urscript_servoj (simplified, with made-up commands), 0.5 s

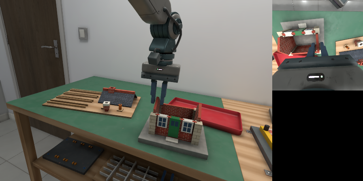R joints 5 45 16 79 -13 57 -27, 662 52 117, 0 1 -100, -65 76 1, 18. Torso joints 530. Camera 361 -291 305, 50 80 -33, 85 -52 5
servoj([0.0850, 0.7929, 0.2753, 1.3872, -0.2257, 0.9926, -0.4676])
rq_move(212)
set_torso([0.530])

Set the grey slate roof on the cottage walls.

servoj([0.0311, 0.7460, 0.2629, 1.3398, -0.1938, 1.0804, -0.3536])
